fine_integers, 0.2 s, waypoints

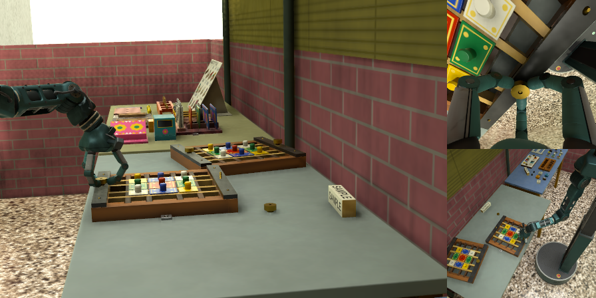R 362 227 46, -1 0 -100, -100 -9 1, 26, tips 0 -23 137, 17 10 136, -19 11 137. Base. Camera 418 -1407 438, 16 97 -19, 99 -17 -3
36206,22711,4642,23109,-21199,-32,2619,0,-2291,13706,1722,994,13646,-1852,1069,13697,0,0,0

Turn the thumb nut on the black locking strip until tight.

36217,22717,4636,25583,-18270,33,1180,0,-2291,13606,1722,994,13547,-1669,995,13637,-2,0,4
